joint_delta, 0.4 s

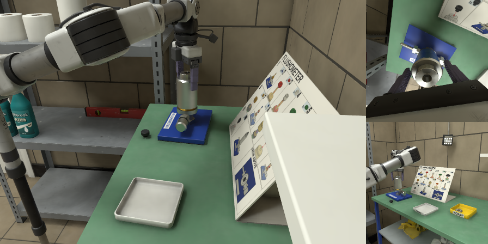R joints 13 111 -90 88 -69 90 42, 704 297 164, 1 1 -100, 54 -84 0, 84. Torso joints 563. Base. Camera 786 -557 477, -10 88 -47, 99 11 -1

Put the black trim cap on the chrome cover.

R499510508491510511501500 B500500500
